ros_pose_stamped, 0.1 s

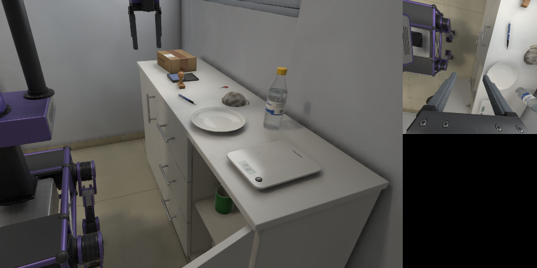R 5 487 640, 2 0 -100, -9 100 0, 64. Camera 871 311 817, -80 34 -50, 38 93 3
pose: {position: {x: 0.0049, y: 0.4867, z: 0.6401}, orientation: {x: -0.043, y: 0.999, z: 0.000, w: 0.008}}
gripper: {position: 0.0638}

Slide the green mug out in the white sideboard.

pose: {position: {x: 0.0274, y: 0.4873, z: 0.5981}, orientation: {x: -0.108, y: 0.994, z: 0.001, w: 0.018}}
gripper: {position: 0.0558}
